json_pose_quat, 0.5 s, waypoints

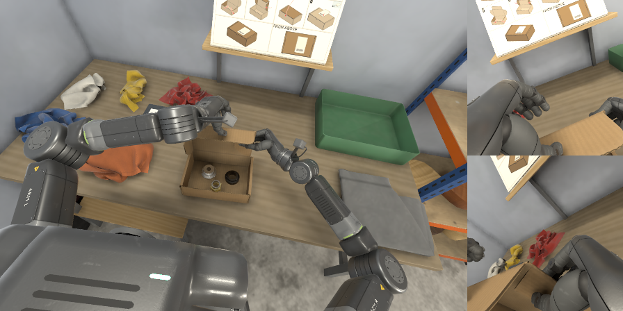R 586 -48 170, -4 98 -17, 100 3 -4, 4, tips 14 25 124, 21 44 123, 5 45 124, -12 47 122, -28 49 109. L 559 12 258, 28 -32 -90, -96 -8 -27, 49, tips 16 -16 124, 21 -80 125, 4 -80 125, -12 -81 122, -28 -83 109. Base. Camera 133 -66 734, 55 6 -83, 19 -98 6
{"right": {"position": [0.586, -0.048, 0.170], "rotation": [0.473, -0.541, -0.542, -0.436], "gripper": 0.004, "thumb": [0.014, 0.025, 0.124], "index": [0.021, 0.044, 0.123], "middle": [0.005, 0.045, 0.124], "ring": [-0.012, 0.047, 0.122], "little": [-0.028, 0.049, 0.109]}, "left": {"position": [0.559, 0.012, 0.258], "rotation": [0.019, 0.703, -0.677, 0.218], "gripper": 0.049, "thumb": [0.016, -0.016, 0.124], "index": [0.021, -0.080, 0.125], "middle": [0.004, -0.080, 0.125], "ring": [-0.012, -0.081, 0.122], "little": [-0.028, -0.083, 0.109]}, "base": [0.000, 0.000, 0.000]}

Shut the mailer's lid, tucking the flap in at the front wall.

{"right": {"position": [0.589, -0.048, 0.166], "rotation": [0.471, -0.544, -0.541, -0.435], "gripper": 0.000, "thumb": [0.012, 0.042, 0.120], "index": [0.021, 0.042, 0.123], "middle": [0.005, 0.040, 0.120]}, "left": {"position": [0.559, 0.012, 0.236], "rotation": [-0.023, 0.690, -0.678, 0.252], "gripper": 0.059, "thumb": [0.013, -0.007, 0.124], "middle": [0.004, -0.081, 0.126], "little": [-0.027, -0.082, 0.109]}}
